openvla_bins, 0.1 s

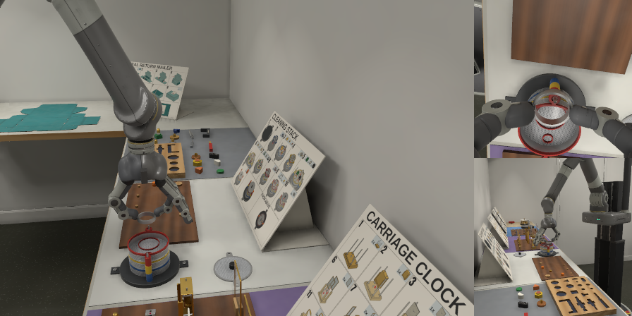R -225 144 956, -2 92 39, 96 -8 25, 36, tips 0 -32 158, 30 99 175, 0 28 160, -30 99 175. Base. Camera 613, 2 -92 -38

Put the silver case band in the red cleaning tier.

131 136 121 128 124 126 36 128 128 128 128 128 128 128 128 128 128 127 128 128 128 128
